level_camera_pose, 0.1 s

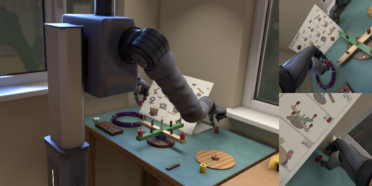R 430 593 1524, 23 93 27, 61 -36 71, 20, tips 15 23 124, 15 71 125, 6 43 74, -10 40 66, -21 39 59. L 24 478 1494, -7 99 13, -86 1 -51, 7, tips 15 -31 124, 16 -62 126, 6 -45 63, -10 -43 56, -22 -42 51. Base. Camera 658, 1 28 96, 100 -4 0
R607648631523593527561464571020t500500500i500500500m500500500r500500500l500500500 L506620624493599513414501449007t500500500i500500500m500500500r500500500l500500500 B500500500

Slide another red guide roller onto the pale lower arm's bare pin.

R607648631524593527561464571020t500501500i500499500r500500499l499500500 L510624623494599512413500450000t501489497i501511497
